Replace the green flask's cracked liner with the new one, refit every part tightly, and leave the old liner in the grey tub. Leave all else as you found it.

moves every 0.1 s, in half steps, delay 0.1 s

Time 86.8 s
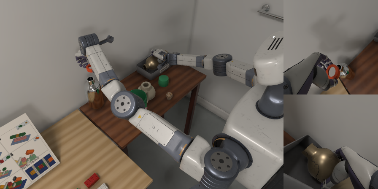C546 R517738563483586547438453563091t514490623i520600626m504593626r487594622l473592608e598680473 L432671464499600500554500416044t515484624i521425625m505426625r488432621l473430609e484644375

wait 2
R500500500t499529504i500489502m501488499r501495500
Rt500510502i500496501m500496500r500498500
Rt500499499i500501500m500501500r500501500l500501500
Rt500498498i500502499m500504500r500504500l500503499
Rt500497498i500504498m500505500r500505500l500504498
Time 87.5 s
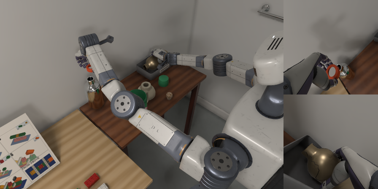C546 R517738563483586548438453563095t514487622i521601626m504594626r487594622l473593608e598680473 L432671464499600500554500416044t515484624i521425625m505426625r488432621l473430609e484644375

hold
hold
Rt500502501i500504498
R500498500t500504502i500505497
R504482493i500505497
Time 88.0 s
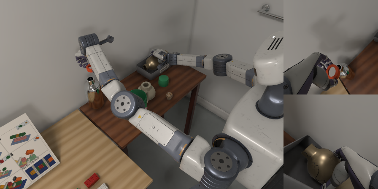C546 R517738563483586548438453563096t514486621i520602625m504598626r487599622l473593608e598680473 L432671464499600500554500416044t515484624i521425625m505426625r488432621l473430609e484644375

R507462488i500505496
R509438484i500504498m500502500r500503500l499505498
R506424481t500499500m500510499r500510499l499510495
R504416475498498499500l499512494
R503420470496494498500t501498499i501501500m500507498e548448521
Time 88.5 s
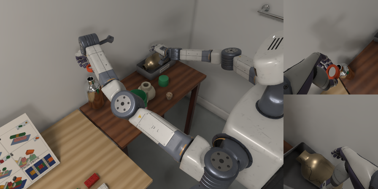C546 R519724559483586548438453563096t514488623i520606623m504604626r487605622l473599605e609674478 L433671464500600500554500416044t515484624i521425625m505426625r488432621l473430609e484644375

R497436455494482494500e541444520
R488456443492472489500
R480476437492466486500t500499500
R479488438489464487500
R477494437489464487500
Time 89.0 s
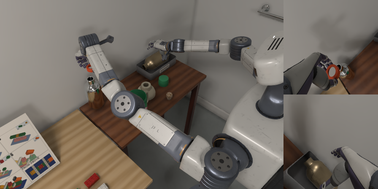C546 R516712546481590539423462551096t515486622i521607623m504609624r487608621l472606601e618662483 L433671464499600500554500416044t515484624i521425625m505426625r488432621l473430609e484644375

R478492440489464487500
R476494439490464485500
R476494439490464485500 Lm500514496
R477496437489464487500
R477494437489464487500
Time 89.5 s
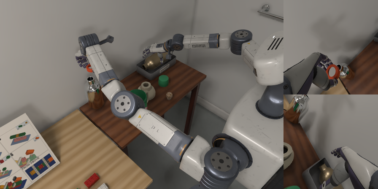C546 R511711530483595525407476527096t515486622i521607623m504609624r487608621l472606601e617653483 L432671464499600500554500416044t515484624i521425625m504426625r488432621l473430609e484644375

R475494437489462487500
R476494439489464487500
R477494437490464485500
R477496437490464485500e463502493
R474496438489464487500e460500490
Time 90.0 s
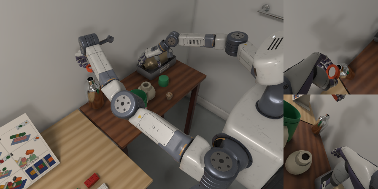C546 R506709514488598513401488500096t515486622i521607623m504609624r487608621l472606601e612655482 L433671464499600500554500416044t515484624i521425625m504426625r488432621l473430609e484644375

R476494439489464487500
R477492442491466488500
R479496446492468489500
R483498456494476490500
R488498471495484493500
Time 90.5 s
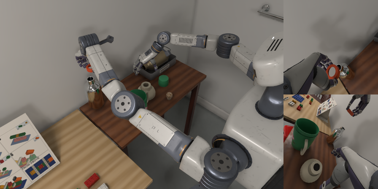C546 R500708499497600502405497470096t515486622i521607623m504609624r487608621l472606601e600655479 L432671464499600500554500416044t515484624i521425625m504426625r488432621l473430609e484644375

R493500487497492496500
R499500497
hold
hold
hold
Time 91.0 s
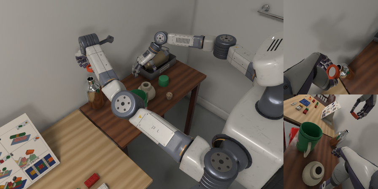C546 R499708495500600500407500463096t515486622i521607623m504609624r487608621l472606601e596655478 L433671464499600500554500416044t515484624i521425625m504426625r488432621l473430609e484644375

hold
hold
R499502502
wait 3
L499500497
L496500491500498500500 B500500497
L488500484500496500500 B500500494
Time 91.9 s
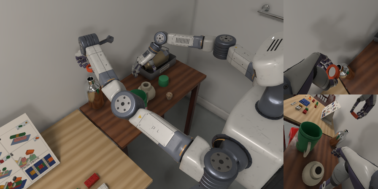C546 R499708495500600500407500463096t515486622i521607623m504609624r487608621l472606601e596656478 L432671464499600500554500416044t515484624i521425625m504426625r488432621l473430609e484644375

L485500478500496500500 B500500491
L480500471500496500500 B500500488
L474500463500494500500 B500500485
L470500459500492500500 B500500483
L468500453501492498500 B500500481
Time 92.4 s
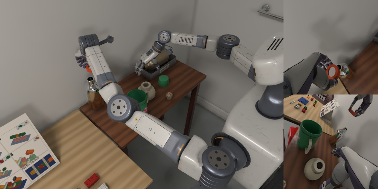C546 R504708499500600500406500466096t515486622i521607623m504609624r487608621l472606601e601656478 L432671464499600500554500416044t515484624i521425625m504426625r488432621l473430609e480647373

L466500450501492498500 B500500480
L463500446500490500500 B500500478
L462500445498490499500 B500500477
L463500443498490499500e471508452 B500500477
L463500443500490500500e469506449 B500500478
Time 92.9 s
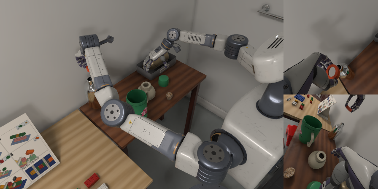C546 R517708506500600500403500474096t515486622i521607623m504609624r487608621l472606601e611656477 L432671464500600500554500416044t515484624i521425625m504426625r488432621l473430609e474651372

L462500445500492500500 B500500478
L462500448500492500500 B500500479
L467500452500492500500 B500500481
L471500457500492500500 B500500483
L474500463500494500500 B500500485
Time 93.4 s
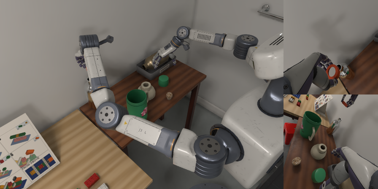C546 R529708511500600500402500481096t515486622i521607623m504609624r487608621l472606601e622655476 L432671464500600500554500416044t515484624i521425625m504426625r488432621l473430609e469653371

L478500470500496500500 B500500487
L482500474500496500500 B500500490
L489500483 B500500493
L491500491500498500500 B500500496
hold
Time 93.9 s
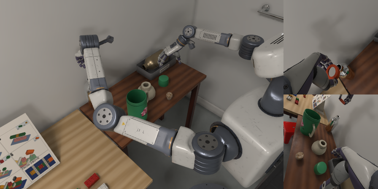C546 R537708515500600500401500486096t515486622i521607623m504609624r487608621l472606601e627655475 L432671464500600500554500416044t515484624i521425625m504426625r488432621l473430609e467655371

L500500500
hold
hold
L491498513
L479498527
L471498541
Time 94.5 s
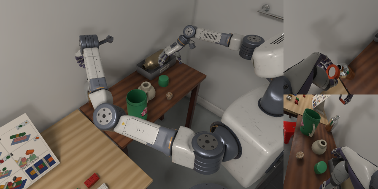C546 R538708515500600500401500486096t515486622i521607623m504609624r487608621l472606601e628655475 L432671465500600500554500416044t515484624i521425625m504426625r488432621l473430609e468654372

L469504545
L473502538500498500500
L479502525
hold
L496500503t502468492i499521494
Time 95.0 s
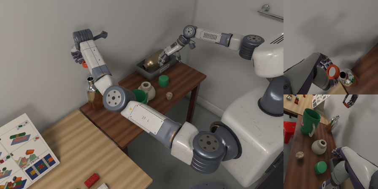C546 R538708515500600500401500486096t515486622i521607623m504609624r487608621l472606601e628655475 L425671474501600500555500416044t515484624i521425625m504426625r488432621l473430609e476646385

Lt501476495i499517496m501511497
hold
Lt501474495
L499512502t502474495
L499536502
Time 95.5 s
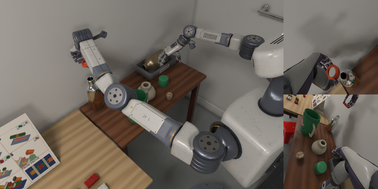C546 R538708515500600500401500486096t515486622i521607623m504609624r487608621l472606601e628655475 L424671474500600500555500416044t514485624i521425625m504426625r488432621l473430609e477645386

L499558502
L498574504500502500500
L498576504t503470493i499517496m501511497
L501572503t503466492i499519495m501512497
L502560501t504463490i499521494m501513496
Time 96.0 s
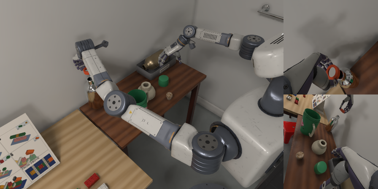C546 R537708515500600500401500486096t515486622i521607623m504609624r487608621l472606601e628655475 L424685475500600500554500416044t514485624i521426625m504426625r488432621l473430609e476654384

L500546500
L498534499t504467492i499520495
L500526500t503474495i499516497m501511497
L500520500
L500520500m501510497
